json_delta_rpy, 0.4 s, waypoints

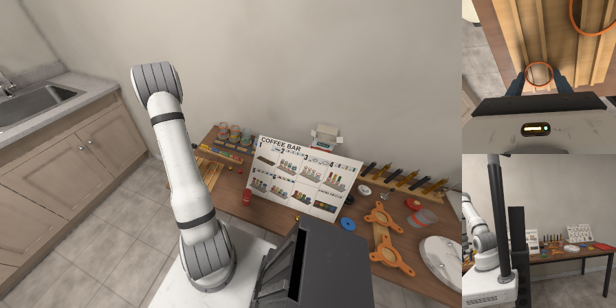R 381 -310 27, 0 0 -100, -100 -1 0, 60. Base. Head -66 47. Camera -44 77 757, 28 -62 -73, -91 -41 0

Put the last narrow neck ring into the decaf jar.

{"arm": {"position": {"x": -19.2, "y": -30.5, "z": 50.0}, "grip": 0.45}, "base": {"forward": 0.6, "left": 0.0, "turn_left": 0.0}, "head": {"pan": 0.1, "tilt": 0.0}}
